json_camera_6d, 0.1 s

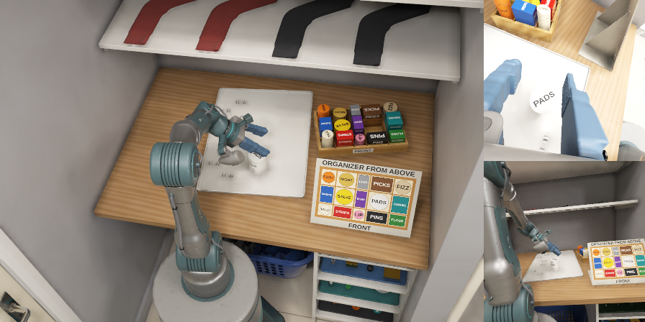R 73 -32 1775, 76 41 51, -2 80 -60, 69. Base. Camera 1526, -9 -60 -79
{"arm": {"position": [0.073, -0.032, 1.775], "rotation": [0.654, -0.445, -0.612, -0.023, 0.797, -0.603], "gripper": 0.069}, "base": [0.000, 0.000, 0.000]}

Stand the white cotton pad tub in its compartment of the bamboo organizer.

{"arm": {"position": [0.050, -0.023, 1.779], "rotation": [0.653, -0.441, -0.616, -0.031, 0.797, -0.603], "gripper": 0.069}, "base": [0.000, 0.000, 0.000]}
